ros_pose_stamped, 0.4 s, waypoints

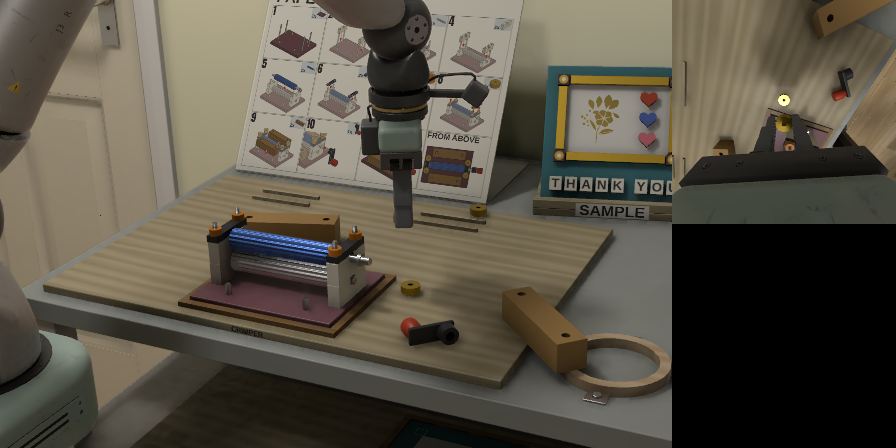R 449 -301 118, 0 -1 -100, -91 -42 0, 22. Camera -659 -831 611, 81 45 -38, 47 -88 -5
pose: {position: {x: 0.4489, y: -0.3013, z: 0.1175}, orientation: {x: 0.843, y: -0.538, z: 0.004, w: 0.002}}
gripper: {position: 0.0223}

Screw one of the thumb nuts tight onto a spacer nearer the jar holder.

pose: {position: {x: 0.4212, y: -0.2519, z: 0.1267}, orientation: {x: 0.929, y: -0.369, z: 0.003, w: 0.000}}
gripper: {position: 0.0175}
